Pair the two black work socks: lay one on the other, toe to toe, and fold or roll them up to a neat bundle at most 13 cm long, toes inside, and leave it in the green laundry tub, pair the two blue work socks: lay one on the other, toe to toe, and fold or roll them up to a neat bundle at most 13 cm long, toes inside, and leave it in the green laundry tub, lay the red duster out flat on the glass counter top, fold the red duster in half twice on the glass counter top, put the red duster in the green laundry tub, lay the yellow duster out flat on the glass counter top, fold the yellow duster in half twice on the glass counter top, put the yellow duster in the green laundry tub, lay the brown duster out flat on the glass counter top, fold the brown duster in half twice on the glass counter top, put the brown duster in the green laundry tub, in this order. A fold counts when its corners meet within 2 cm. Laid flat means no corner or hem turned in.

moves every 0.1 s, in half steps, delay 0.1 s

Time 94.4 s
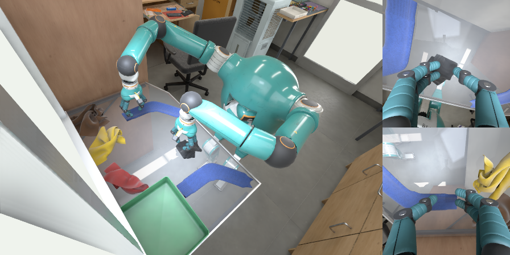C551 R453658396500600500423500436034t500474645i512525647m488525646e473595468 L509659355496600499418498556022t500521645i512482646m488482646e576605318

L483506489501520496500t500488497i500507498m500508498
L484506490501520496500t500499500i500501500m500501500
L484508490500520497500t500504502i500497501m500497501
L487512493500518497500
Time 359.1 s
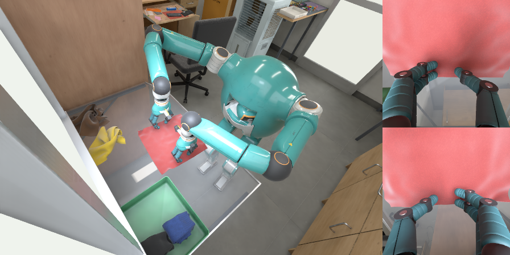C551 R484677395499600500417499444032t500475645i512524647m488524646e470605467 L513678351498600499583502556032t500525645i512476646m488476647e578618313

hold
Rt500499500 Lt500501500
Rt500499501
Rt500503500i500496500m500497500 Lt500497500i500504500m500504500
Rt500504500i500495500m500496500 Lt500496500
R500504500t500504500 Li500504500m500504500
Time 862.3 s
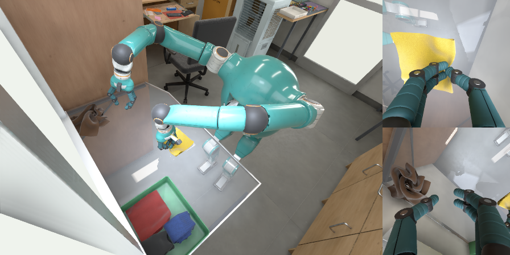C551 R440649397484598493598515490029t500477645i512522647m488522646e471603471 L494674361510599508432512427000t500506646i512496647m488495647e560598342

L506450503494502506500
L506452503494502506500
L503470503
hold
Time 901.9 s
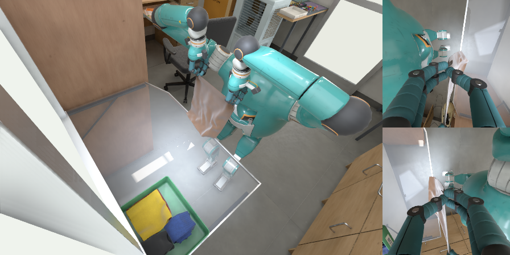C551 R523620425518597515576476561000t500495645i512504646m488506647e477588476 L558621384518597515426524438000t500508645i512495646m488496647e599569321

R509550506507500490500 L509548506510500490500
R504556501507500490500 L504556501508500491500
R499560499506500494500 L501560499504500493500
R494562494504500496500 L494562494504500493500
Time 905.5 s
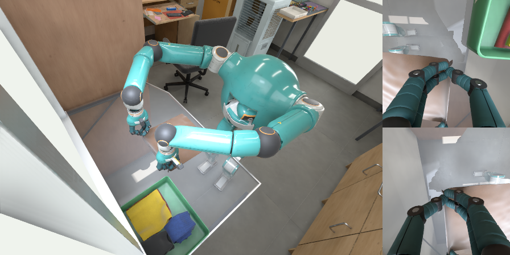C551 R462674377504600504578494562000t500495645i512504646m488506647e469614448 L496674336504600504423506436000t500508645i512496646m488496647e568607326

hold
hold
R497500497493500507500 L497500497494500509500
R494500494486500517500 L494500494486500517500
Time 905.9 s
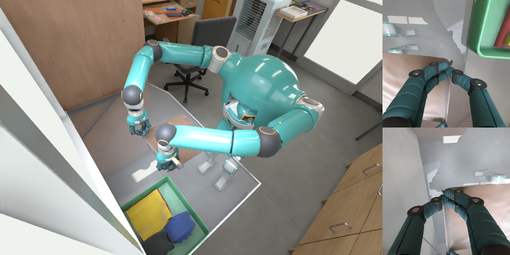C551 R462674377503600503578496563000t500495645i512504646m488506647e469614449 L496674336503600503423504436000t500508645i512496646m488496647e568607326

R494500494483500520500 L494498494483500520500
R496500496483500520500 L496500496483498520500
R493502496483500520500 L494502494485498521500e517472489
R491502494482500521500 L494502494483500523500
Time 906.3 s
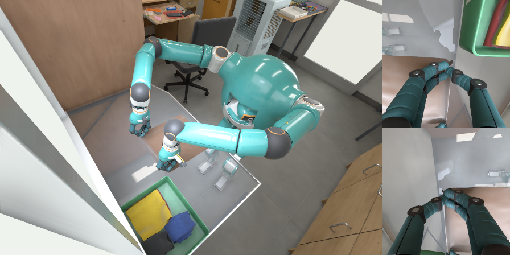C551 R460674375487599489577517562000t500495645i512504646m488506647e469613456 L494674334487599489425483437000t500508645i512496646m488496647e573601322

R494504497480500523500 L496504496480500523500
R499508499480500523500 L499508499480500523500
R500510500480500526500 L499508499480500526500
R499510499482500524500 L500508500482500524500
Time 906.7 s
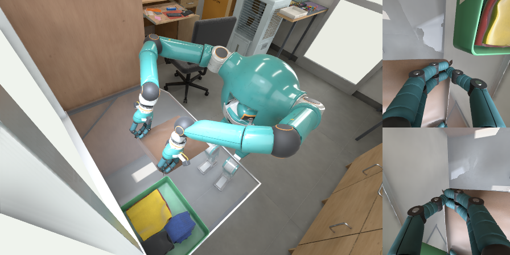C551 R459675374469592475572539557000t500495645i512504646m488506647e468613462 L493675333470592474430460441000t500508645i512496646m488496647e576596321

R500506500487500513500 L501506501489500514500
hold
R500500500499500501500
hold
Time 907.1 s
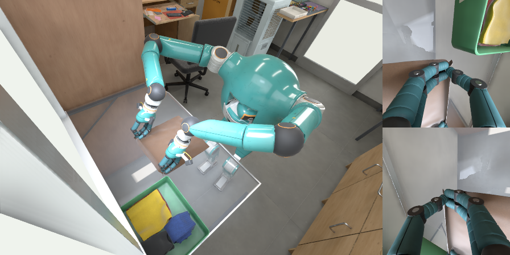C551 R459676374464588470569547555000t500496645i512504646m488506647e468614464 L493676333464588470432453443000t500508645i512496646m488496647e576595321

R500500500
hold
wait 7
R500496500t500519489i500484492m500482491 L500496500t500479488i500515492m500516491
R500494500t500508494i500495496m500493495 L500494500t500490494i500505496m500505495
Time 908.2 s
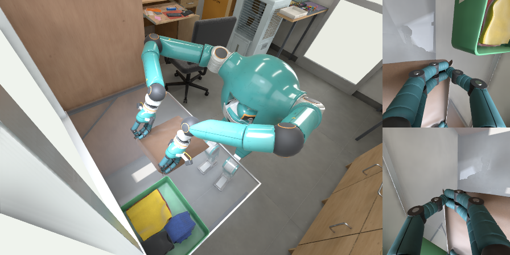C551 R459676374464588470569547555000t500496645i512504646m488506647e468614464 L493676333464588470432453443000t500508645i512496646m488496647e576595321

R500494500t500491499i500509499m500508499 L500494500t500506499i500490500m500491499
Rt500483501i500516500m500514500 Lt500514501i500484501m500484500
Rt500482502i500516501m500516501 Lt500517502i500484501m500483501
Rt500489502i500510501m500510501 Lt500510501i500490501m500489501
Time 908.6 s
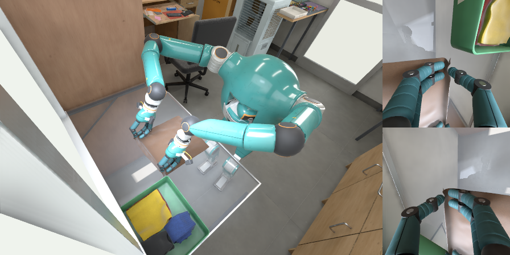C551 R459675374464588470569547555013t500484645i512515646m488515646e469614464 L493675333464588470432453443013t500516645i512485646m488486646e576594321

Rt500496500m500504500 Li500496500m500496500
Ri500501500
Rt500501500i500499500
R500498500i500499500 L500496500
R506488500501498499500 L501488504501500499500
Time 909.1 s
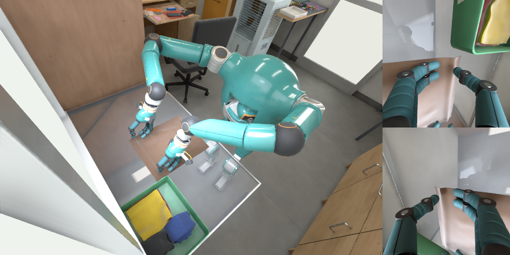C551 R459675374464588470569547555026t500478645i512521646m488521646e469614464 L493675333464588470432453443026t500522645i512479647m488479646e576594321

R510480501503498497500 L504480507503500497500
R513476504504498496500 L507476510503500497500
R517474508506498494500 L514474514504500493500
R524472515513500487500 L523472520511500486500
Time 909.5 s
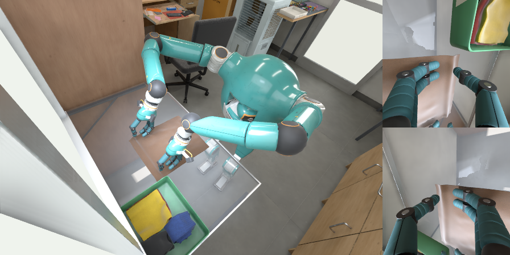C551 R461670375466590472569544557025t500479645i512521646m488521646e469611464 L494671335466590472432456442026t500522645i512479647m488479646e578592321

R533470521517500480500 L530472524517500480500
R537474525520500477500e501478493 L535474527518502476500
R540480531520500477500e503480494 L538478530518502476500e504496499
R541490532521500476500e501488493 L541488532520500477500e504496499
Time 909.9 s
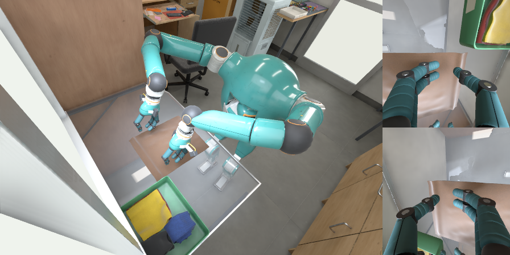C551 R468665380479596483574527562025t500479645i512520646m488521646e469607463 L501665340480596483426473439026t500522645i512479647m488479646e579590320

R541500532521500476500 L543500531521500476500
R541502530520500477500 L541504530520500474500
R535510527518500479500 L537510525517500477500
R520506514510500487500 L520504517
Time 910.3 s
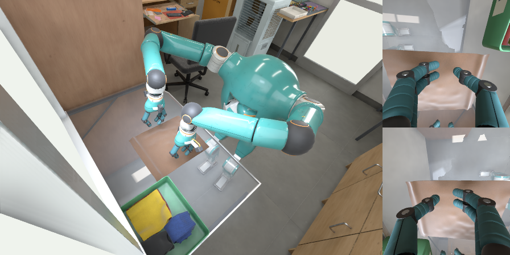C551 R477664386494600495577507564025t500479645i512520646m488521646e469607462 L510665347495600496423493436026t500522645i512479647m488479646e580591320

R507502504
hold
hold
hold
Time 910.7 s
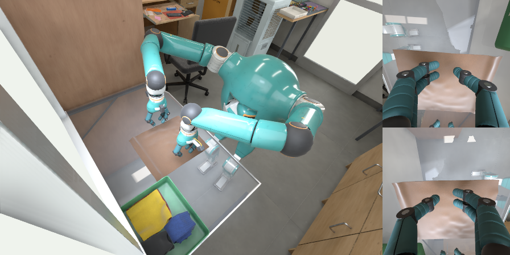C551 R480665388500600500577500564025t500479645i512520646m488521646e469607462 L512665349500600500423500436026t500522645i512479647m488479646e580592319

hold
R499502501 L501502499
L501504499
hold
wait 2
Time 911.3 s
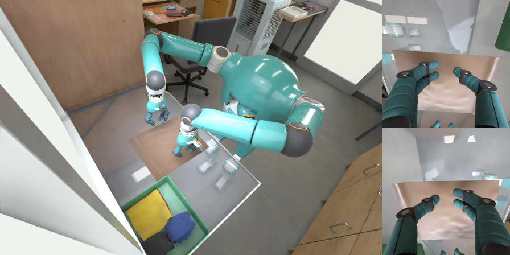C551 R479665388500600500577500564025t500479645i512520646m488521646e469608462 L512666349500600500423500436026t500522645i512479647m488479646e580592319

R499516499501500499500 L497516497501500499500
R499534499503502497500 L496534496503502497500
R497542497 L494542497
R496538499501502499500 L494538497501502499500
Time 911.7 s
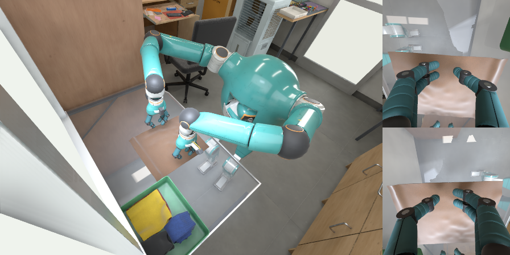C551 R479670388501600501577498563025t500479645i512520646m488521646e469609461 L512671348501600501422501437026t500522645i512479647m488479646e579594319

R500528500 L497528497
R500518500 L499516499
R500512500 L500512500
R500512500 L501512501
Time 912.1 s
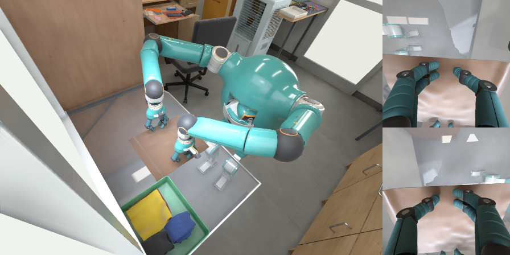C551 R479675388502600502578498563025t500479645i512520646m488521646e469612461 L511676348501600501422502437026t500522645i512479647m488479646e577598319

R500512500 L501512501
R500512500 L500512500
hold
Rt500499500 Lt500499500i500502500m500501500
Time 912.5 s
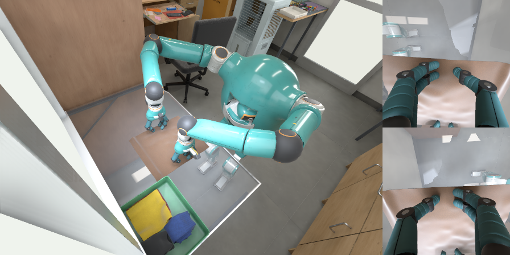C551 R479677388501600501578498563025t500479645i512520646m488521646e468613460 L511678348501600501422502437026t500522645i512479646m488479646e577599319

Lt500495499i500504499m500504499
Lt500494499i500505499
Lm500504499
Rt500498501 Lt500499500m500502500
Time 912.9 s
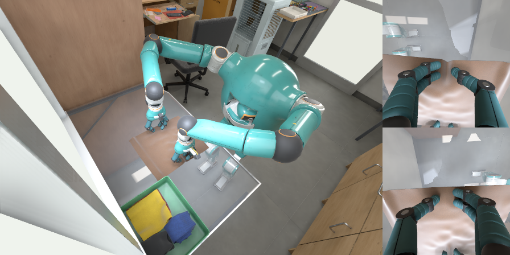C551 R479677388501600501578498563025t500479645i512520646m488521646e468613461 L511678348501600501422502437017t500517644i512483646m488482645e577599319

L500504500
Ri500501500 Lt500502501m500500501
Li500499501m500499501
Rt500503501i500496501m500496501 Lt500499500i500502500m500501500
Rm500496500 Lt500491497i500508498m500507498
Rt500504500i500495500m500495500 Lt500484493i500514495m500514495
Rt500505500i500494500m500494500 Lt500482492i500515494m500515494
